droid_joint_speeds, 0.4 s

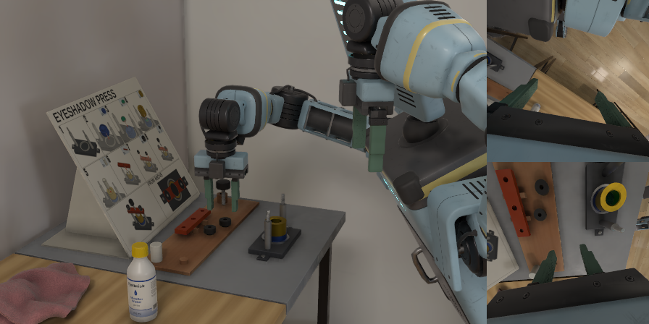R joints 132 40 -88 100 102 -98 -13, 507 -188 118, -1 0 -100, -96 27 1, 46. L joints 19 134 65 110 -30 107 -119, 284 231 370, 0 0 -100, 0 100 0, 110. Torso joints 369. Base. Camera 518 1249 693, -4 -95 -31, -100 4 -1

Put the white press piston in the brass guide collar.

[-0.11, -0.58, -0.05, -1.08, -0.17, 0.04, -0.52, 0.63, 0.00, 0.00, 0.00, 0.00, 0.00, 0.00, 0.00, 0.00, 0.001, 0.000, 0.000, 0.000]
